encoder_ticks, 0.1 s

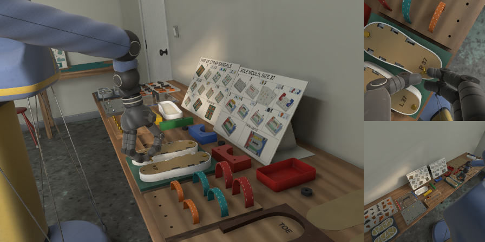R joints 90 73 -111 120 -69 -17 -85, 585 -484 56, 11 -5 -99, -77 -64 -6, 6, tips 0 -17 159, 15 14 161, -15 9 159. Torso joints 781. Base. Camera 672 -1405 474, 3 95 -32, 99 -7 -9
3077,2876,784,3415,1260,1856,1086,6,0,-17,159,15,14,161,-15,9,159,781,0,0,2048

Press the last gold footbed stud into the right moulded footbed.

3069,2874,796,3408,1249,1868,1221,0,0,-13,157,15,10,159,-15,9,159,781,0,0,2048
